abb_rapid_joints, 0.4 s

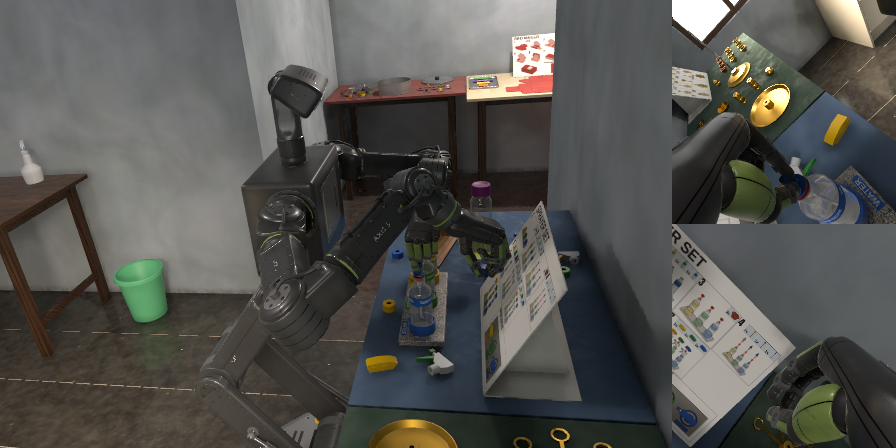R joints 83 73 -54 121 79 -81 34, 449 -290 1112, 10 2 -99, 97 21 10, 4, tips 15 37 125, 24 56 125, 6 56 125, -10 40 66, -21 40 60. L joints 77 23 -72 118 91 -66 -10, 306 -68 997, -1 -7 -100, 20 98 -7, 0, tips 15 -38 124, 16 -56 125, 6 -45 63, -10 -43 56, -22 -42 50. Torso joints 407. Base. Camera 408 -1219 1642, -22 89 -41, 98 19 -11
T_ROB_R: MoveAbsJ [82.8,73.1,-53.7,121.3,78.6,-80.9,34.4], vmax, fine, tool0;
T_ROB_R: g_MoveTo 3.7;
T_ROB_R: Set_thumb [15.3,37.5,124.8];
T_ROB_R: Set_index [24.2,56.5,125.2];
T_ROB_R: Set_middle [6.2,55.9,125.1];
T_ROB_R: Set_ring [-9.7,40.3,65.8];
T_ROB_R: Set_little [-21.3,39.5,59.7];
T_ROB_L: MoveAbsJ [77.1,23.3,-72.4,118.2,91.4,-65.9,-10.1], vmax, fine, tool0;
T_ROB_L: g_MoveTo 0.0;
T_ROB_L: Set_thumb [15.1,-38.0,123.8];
T_ROB_L: Set_index [16.0,-55.9,125.3];
T_ROB_L: Set_middle [6.4,-45.1,62.7];
T_ROB_L: Set_ring [-9.9,-43.1,55.8];
T_ROB_L: Set_little [-21.9,-41.8,50.4];
Set_torso [407.1];
Set_base [0.0,0.0,0.0];

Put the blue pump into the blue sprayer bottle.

T_ROB_R: g_MoveTo 3.9;
T_ROB_R: Set_thumb [15.2,37.7,124.8];
T_ROB_R: Set_index [24.2,56.3,125.1];
T_ROB_R: Set_middle [6.5,55.5,125.7];
T_ROB_R: Set_ring [-9.7,40.3,65.4];
T_ROB_R: Set_little [-21.1,39.5,59.7];
T_ROB_L: MoveAbsJ [76.6,23.4,-72.9,118.1,90.8,-65.6,-10.3], vmax, fine, tool0;
T_ROB_L: Set_thumb [17.4,-50.9,119.1];
T_ROB_L: Set_index [18.1,-43.1,120.6];
T_ROB_L: Set_middle [6.4,-45.2,62.7];
T_ROB_L: Set_ring [-10.0,-43.3,55.6];
T_ROB_L: Set_little [-21.5,-41.8,50.3];
